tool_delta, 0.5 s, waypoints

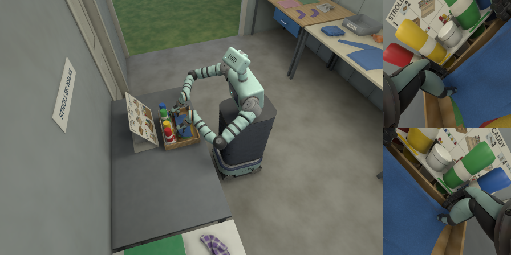R -220 1297 1205, -1 100 0, -97 -1 -25, 21, tips 13 22 105, 18 57 106, 3 56 105. L -169 1299 1029, -1 100 0, 97 1 25, 20, tips 13 -23 104, 17 -56 105, 3 -56 105. Base. Camera 1356, -5 77 64, 100 7 0

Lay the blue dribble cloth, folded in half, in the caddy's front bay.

R500499492500500500499t500500500i501500500m500500500 L500499492500500500501t500500500i500499500m500500500 B500500500
